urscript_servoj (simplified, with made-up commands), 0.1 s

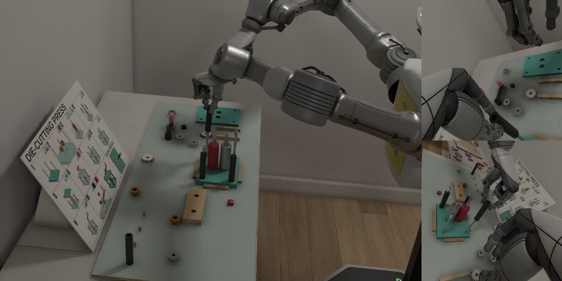R joints 93 81 -73 121 102 -54 13, 595 -207 233, 1 0 -100, 64 77 1, 29, tips 15 28 135, 25 73 136, 7 74 135, -11 44 71. L joints 108 47 -94 104 90 -39 36, 668 -39 200, 1 -6 -100, -64 77 -5, 4, tips 16 -36 134, 17 -64 136, 7 -48 68, -11 -46 61. Torso joints 589. Base. Camera 561 1412 958, 6 -86 -51, -99 -10 5
right: servoj([1.6197, 1.4084, -1.2767, 2.1165, 1.7793, -0.9460, 0.2222])
right: rq_move(183)
right: set_thumb([0.015, 0.028, 0.135])
right: set_index([0.025, 0.073, 0.136])
right: set_middle([0.007, 0.074, 0.135])
right: set_ring([-0.011, 0.044, 0.071])
left: servoj([1.8813, 0.8182, -1.6321, 1.8095, 1.5658, -0.6809, 0.6273])
left: rq_move(246)
left: set_thumb([0.016, -0.036, 0.134])
left: set_index([0.017, -0.064, 0.136])
left: set_middle([0.007, -0.048, 0.068])
left: set_ring([-0.011, -0.046, 0.061])
set_torso([0.589])
set_base([0.000, 0.000, 0.0000])

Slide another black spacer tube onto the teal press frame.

right: set_thumb([0.014, 0.028, 0.135])
right: set_middle([0.007, 0.073, 0.135])
left: servoj([1.8598, 0.8086, -1.6431, 1.8117, 1.5282, -0.6655, 0.6475])
left: rq_move(255)
left: set_thumb([0.017, -0.045, 0.132])
left: set_index([0.018, -0.056, 0.134])
left: set_middle([0.007, -0.048, 0.069])
set_base([0.000, 0.000, -0.0004])
